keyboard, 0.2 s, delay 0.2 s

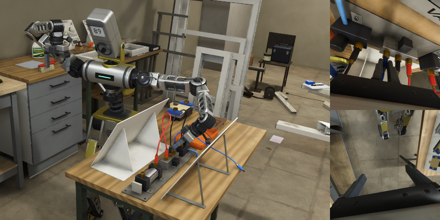R -516 494 1740, 0 100 0, 94 0 -35, 110. L 110 771 1496, -62 76 21, -32 1 -95, 13. Base. Camera 865, 3 37 93, 100 -7 0

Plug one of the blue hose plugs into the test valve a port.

L> z13
